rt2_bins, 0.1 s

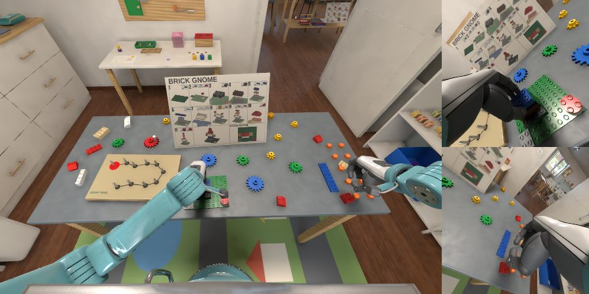R 389 -401 144, 0 0 -100, 99 -14 0, 2, tips 17 34 107, 18 60 108, 7 43 74. L 419 68 75, 0 0 -100, -100 -7 0, 26, tips 15 -26 124, 24 -67 125, 6 -67 126. Base. Head 0 52. Camera 138 0 632, 62 0 -78, 0 -100 0

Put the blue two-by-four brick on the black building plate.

0 128 128 128 128 128 128 248 128 128 128 128 128 128 128 128 128 128 128 126 128 128 128 224 128 128 128 128 128 128 128 128 128 128 128 128 128 128
